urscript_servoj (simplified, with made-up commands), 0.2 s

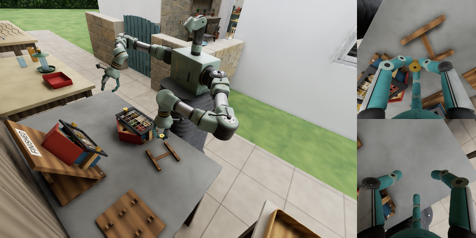R joints 102 61 -99 127 -142 98 1, 496 -307 174, 46 -10 -88, -73 -61 -31, 70, tips 0 -43 147, 37 22 147, -37 22 147. L joints 83 49 -81 122 -132 118 117, 417 220 118, 0 0 -100, 8 100 0, 19, tips 0 14 146, 16 -9 146, -18 -11 146. Torso joints 349. Base. Camera 797 693 738, -56 -54 -63, -76 64 11
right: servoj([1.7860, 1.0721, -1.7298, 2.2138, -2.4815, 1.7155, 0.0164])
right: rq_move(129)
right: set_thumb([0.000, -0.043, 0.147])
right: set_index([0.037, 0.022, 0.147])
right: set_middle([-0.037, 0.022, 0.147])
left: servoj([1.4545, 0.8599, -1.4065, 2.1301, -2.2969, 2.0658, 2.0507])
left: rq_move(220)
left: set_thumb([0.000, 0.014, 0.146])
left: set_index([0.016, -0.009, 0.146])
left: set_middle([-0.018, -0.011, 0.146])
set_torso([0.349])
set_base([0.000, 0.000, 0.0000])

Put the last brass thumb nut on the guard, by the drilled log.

right: servoj([1.7801, 1.0732, -1.7311, 2.2159, -2.4862, 1.7110, 0.0211])
right: rq_move(128)
right: set_index([0.038, 0.022, 0.147])
left: servoj([1.4591, 0.6386, -1.3745, 2.0827, -2.3301, 2.1349, 2.2430])
left: rq_move(247)
left: set_thumb([0.000, 0.003, 0.140])
left: set_index([-0.001, -0.001, 0.137])
left: set_middle([-0.003, -0.001, 0.137])
set_torso([0.351])
set_base([0.000, 0.000, 0.0003])
